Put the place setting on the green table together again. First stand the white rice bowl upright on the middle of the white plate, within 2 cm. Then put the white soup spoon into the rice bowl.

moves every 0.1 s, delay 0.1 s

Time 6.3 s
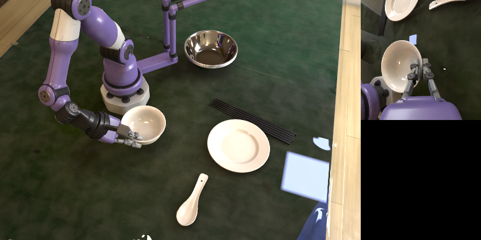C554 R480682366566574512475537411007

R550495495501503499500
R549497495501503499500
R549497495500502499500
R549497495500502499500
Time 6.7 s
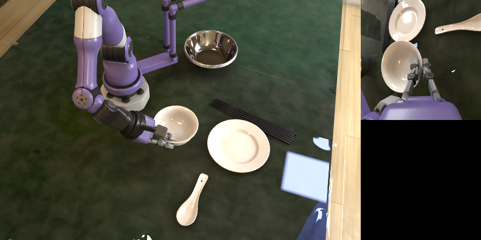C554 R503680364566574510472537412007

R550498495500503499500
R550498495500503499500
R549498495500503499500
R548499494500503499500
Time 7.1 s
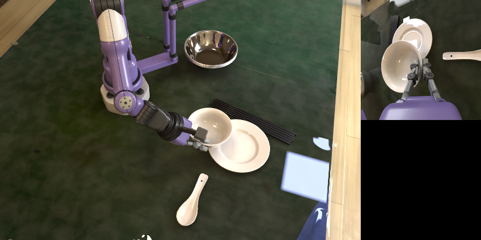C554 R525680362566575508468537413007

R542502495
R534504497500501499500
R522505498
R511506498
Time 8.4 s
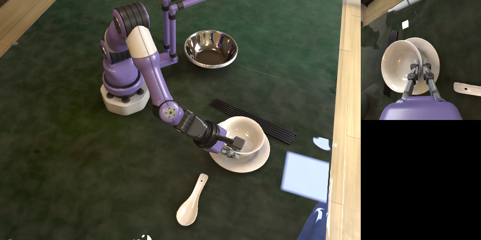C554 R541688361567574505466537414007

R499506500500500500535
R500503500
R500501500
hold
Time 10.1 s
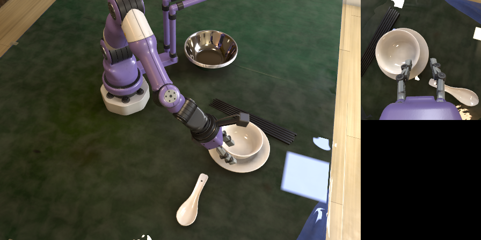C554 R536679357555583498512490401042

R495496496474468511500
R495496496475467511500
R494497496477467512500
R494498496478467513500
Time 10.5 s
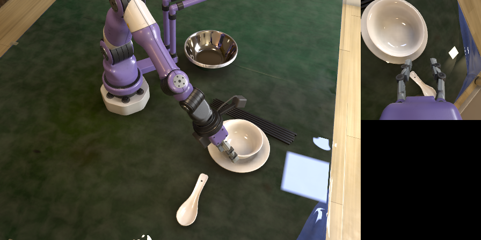C554 R534677355543590489561462430042

R494498496479466514500
R493499496480466514500
R493499495481466515500
R494500495482466516500
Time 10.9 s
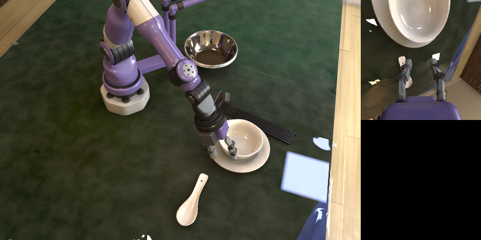C554 R531677353531593480592466484042

R494500496484466517500
R493500496485465518500
R493500495485465518500
R494501495486465519500
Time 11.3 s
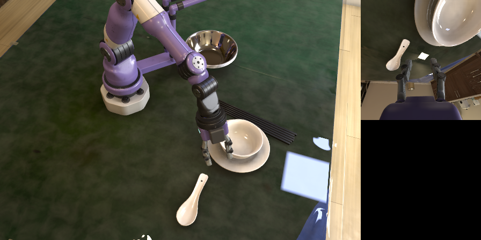C554 R528677351519594470591494540042

R494501496488466520500
R493502496489466521500
R493502496489466522500
R494502496490466523500
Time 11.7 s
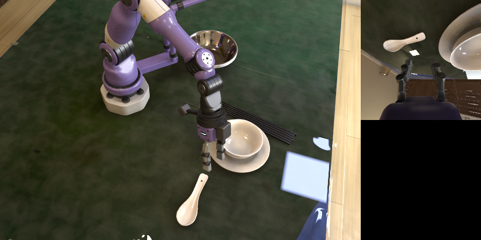C554 R525677349508592461555529578042

R494502495491466524500
R494503495492467524500
R494504496494467526500
R495504496495468527500
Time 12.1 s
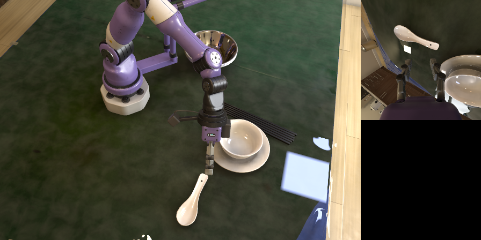C554 R522679347497587451495549587042

R495504496496468527500
R495505497496468528500
R496506497497469529500
R497507497498471530500
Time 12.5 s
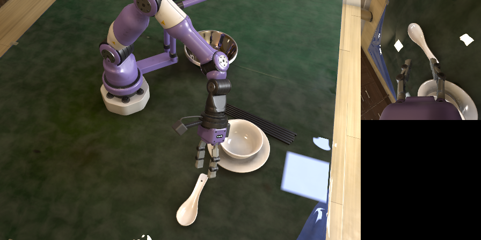C554 R520681345487580441437539567042

R497507497499475527500
R498508498500480522500
R499508499500486515500
R499508499500492509500
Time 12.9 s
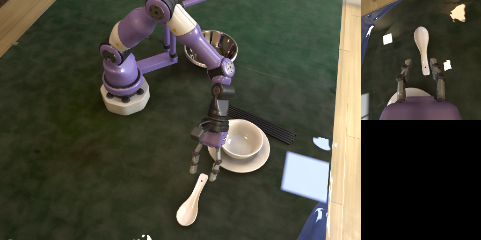C554 R519684345480573435410512542042

hold
R500501500501499501500
R500500500
hold
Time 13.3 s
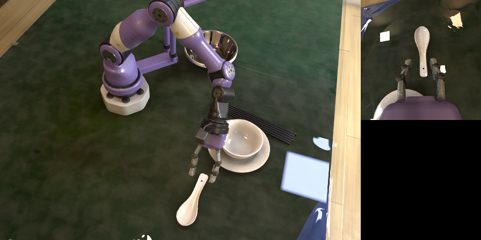C554 R519686344479573435408509539042

R500501500
R499505499
R498511498
R497518497
R497521496
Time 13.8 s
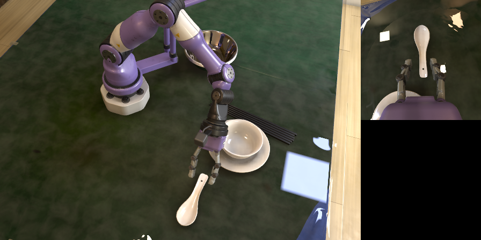C554 R518689344479573435408509539042

R498516497
R499509498500500500469
R500504499
R500503499
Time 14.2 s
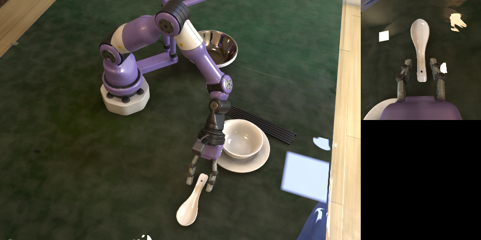C554 R518695342479573435409509540042

hold
hold
hold
hold
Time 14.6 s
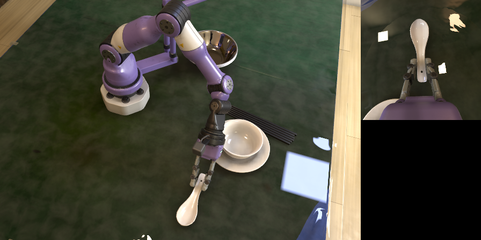C554 R518695342478573435409508540018

hold
R500503499500500499500
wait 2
R500493500
R501480502501499500500
R505466509504495500500
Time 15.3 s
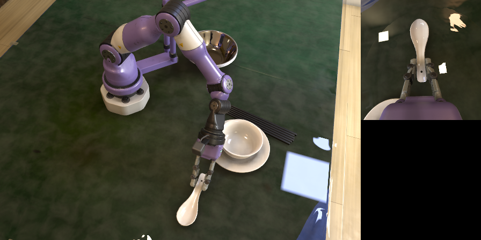C554 R518692343479573435409509540018

R511458519508490499500
R517461530512485499500
R522469540516482499500
R525476546517480499500
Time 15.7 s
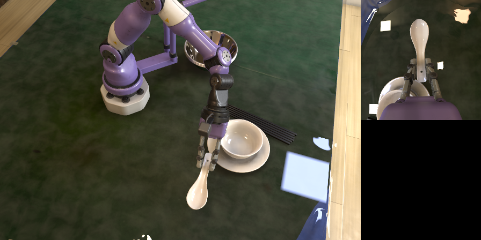C554 R523676353491582444403505524018

R526481548517479499500
R527484549518479498500
R526486549517480498500
R523491545514484499500
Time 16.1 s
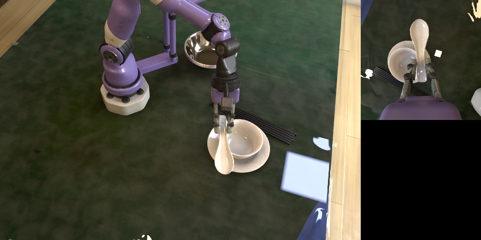C554 R535667374507594466400505494018

R520496538510488499500
R513503525506493499500
R506508512503497500500
R502506505
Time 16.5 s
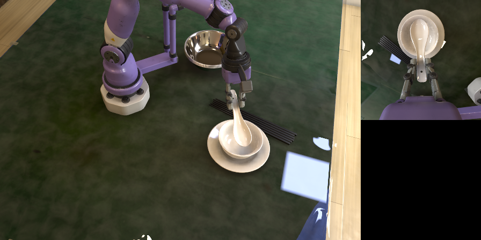C554 R542667388512597479402508480018

hold
hold
hold
R501504500
R501509500
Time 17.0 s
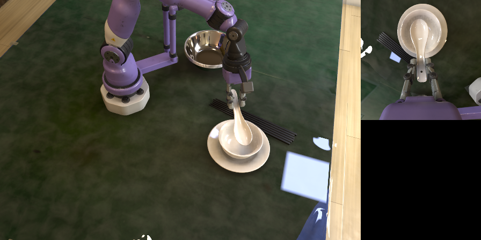C554 R542668389512597480402508479018

R500515500
R500520499
R500521500
R501517500
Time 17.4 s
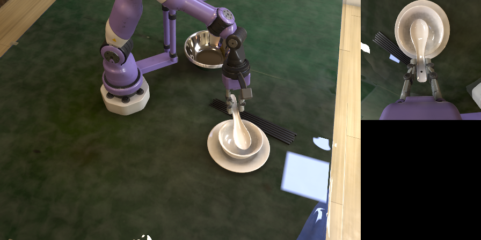C554 R542676389512597480402507480018

R500511500500499500500
R500506500500499500523
R500503500
hold
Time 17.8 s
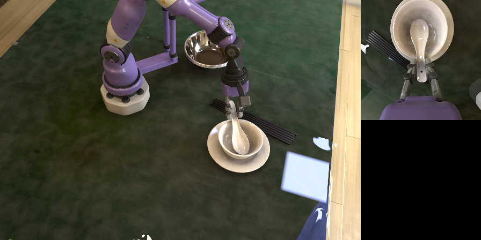C554 R542680389512597480403507479018

R500500500
hold
hold
hold
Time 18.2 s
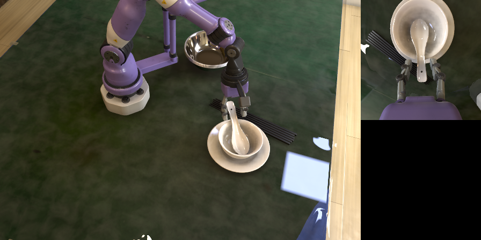C554 R542681389512597480403507479041

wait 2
R500494500
R499487501
R498477504
R497469506500500500540
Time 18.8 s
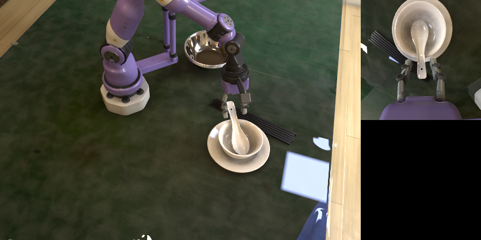C554 R542675390512597480403508479041

R496464507
R496463508
R495465508
R495468507
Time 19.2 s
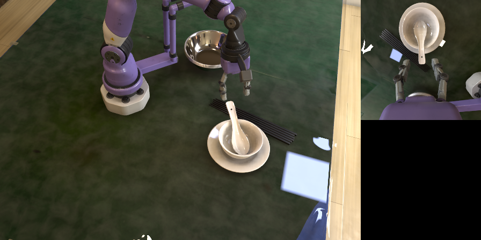C554 R540658393512597480403508479069

R497477506
R498487504
R499494501
hold
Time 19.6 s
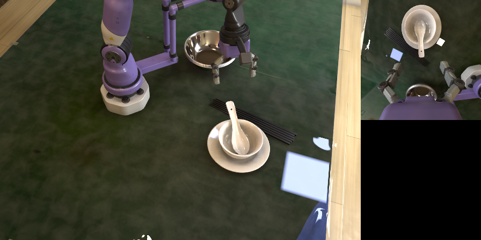C554 R539651395512597480403508479081

hold
hold
hold
hold
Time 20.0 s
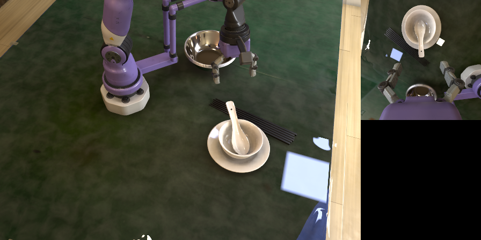C554 R539651395512597480403508479081

hold
hold
hold
hold
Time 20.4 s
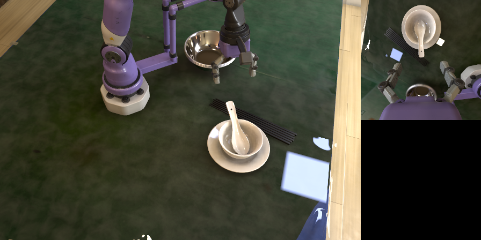C554 R539651395512597480403508479081

done
